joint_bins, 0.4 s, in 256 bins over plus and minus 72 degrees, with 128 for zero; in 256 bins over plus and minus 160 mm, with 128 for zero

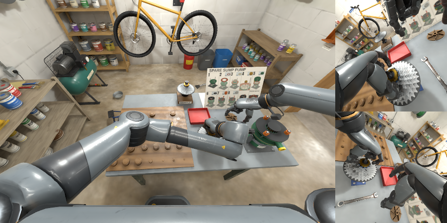R joints 58 100 -77 112 123 -36 -46, 504 -358 208, 0 -1 -100, 61 79 -1, 50, tips 16 1 124, 28 91 125, 6 44 75, -13 40 66. L joints 69 -7 -89 78 32 -94 116, 447 -233 145, 1 0 -100, -97 -23 -1, 30, tips 17 -15 108, 27 -78 109, 6 -44 75, -13 -40 67. Torso joints 797. Base. Head 0 50. Camera 127 -1 707, 64 0 -77, 0 -100 0

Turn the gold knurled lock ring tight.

128 128 128 128 128 128 128 132 128 128 128 128 128 128 128 128 128 128 128 128 128 128 128 128 128 128 128 59 128 124 128 128 133 128 128 128 128 128 128 128 128 128 128 128 128 128
